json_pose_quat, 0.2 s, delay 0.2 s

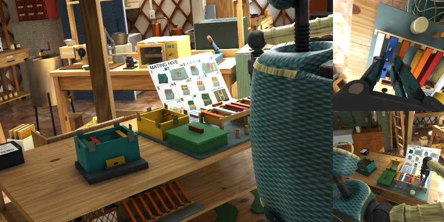R 603 -422 135, 0 0 -100, 4 100 0, 22. Base. Camera -737 1053 654, 78 -56 -28, -60 -79 -10
{"arm": {"position": [0.603, -0.422, 0.135], "rotation": [0.001, 0.020, 1.000, 0.002], "gripper": 0.022}, "base": [0.000, 0.000, 0.000]}

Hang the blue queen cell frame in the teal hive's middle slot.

{"arm": {"position": [0.603, -0.424, 0.106]}}
